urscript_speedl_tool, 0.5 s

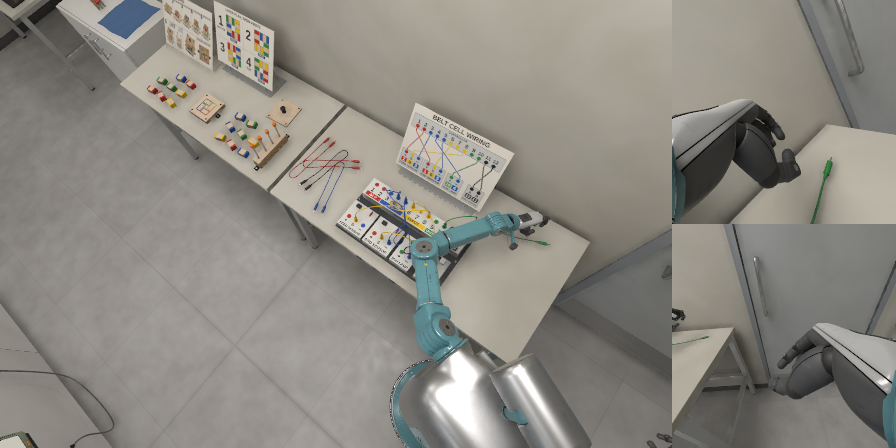R 722 1324 -131, -36 71 61, 86 1 51, 8, tips 15 30 124, 16 64 126, 6 43 74. L 578 1440 559, 48 87 -5, -80 42 -42, 9, tips 18 -30 106, 18 -65 108, 6 -43 74. Base. Camera 2387, -12 91 39, 99 13 0

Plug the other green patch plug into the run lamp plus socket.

speedl(in_tool([0.000, 0.000, 0.000, 0.00, 0.00, 0.00]), a=5) # right
rq_move(233) # right
set_thumb([0.000, 0.000, 0.000]) # right
set_index([0.000, 0.000, 0.000]) # right
set_middle([0.000, 0.000, 0.000]) # right
speedl(in_tool([-0.024, 0.025, 0.096, 0.03, 0.39, -0.99]), a=5) # left
rq_move(231) # left
set_thumb([0.000, 0.000, 0.000]) # left
set_index([0.000, 0.000, 0.000]) # left
set_middle([0.000, 0.000, 0.000]) # left
set_base([0.000, 0.000, 0.000])
